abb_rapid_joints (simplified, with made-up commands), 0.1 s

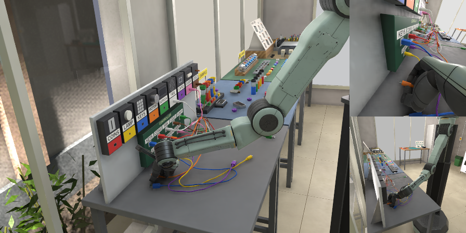R joints 19 27 52 -46 -76 135, 597 -354 848, 34 -33 -88, -69 -72 0, 3, tips 23 39 128, 24 71 131, 8 52 89, -13 49 80. Torso joints 778. Base. Camera 825 767 1550, -26 -89 -36, -95 31 -8
MoveAbsJ [19.3,26.6,51.9,-46.3,-76.5,134.6], v10, fine, tool0;
g_MoveTo 3.4;
Set_thumb [22.8,39.2,128.3];
Set_index [24.1,71.4,130.7];
Set_middle [8.3,52.1,89.4];
Set_ring [-13.4,48.6,79.6];
Set_torso [777.8];
Set_base [0.0,0.0,0.0];

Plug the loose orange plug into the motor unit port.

MoveAbsJ [19.3,26.7,51.5,-46.3,-76.4,134.8], v20, fine, tool0;
g_MoveTo 0.0;
Set_thumb [21.8,41.2,128.3];
Set_index [24.1,66.4,130.7];
Set_middle [8.3,52.1,88.9];
Set_ring [-13.5,48.6,79.7];
